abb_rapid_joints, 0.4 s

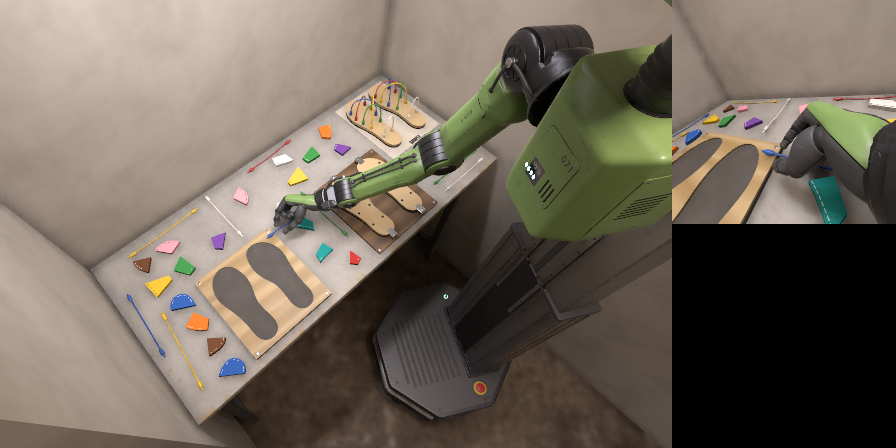R joints 6 16 46 8 76, 527 -324 41, 63 40 -67, 59 -80 8, 9, tips 15 29 125, 15 64 126, 6 44 74, -10 40 66. Torso joints 921. Base. Camera 515 288 1105, -12 -48 -87, -97 22 1
MoveAbsJ [5.7,16.1,46.0,7.5,76.2], vmax, fine, tool0;
g_MoveTo 9.4;
Set_thumb [14.9,29.4,124.6];
Set_index [15.3,64.0,126.0];
Set_middle [5.8,43.6,74.0];
Set_ring [-9.8,40.3,65.9];
Set_torso [921.3];
Set_base [0.0,0.0,0.0];

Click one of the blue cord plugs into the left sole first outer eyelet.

MoveAbsJ [10.7,15.7,35.7,12.2,76.2], vmax, fine, tool0;
g_MoveTo 6.5;
Set_thumb [14.9,31.4,124.6];
Set_index [15.3,61.9,126.0];
Set_middle [6.2,43.0,73.5];
Set_ring [-9.8,40.3,66.0];
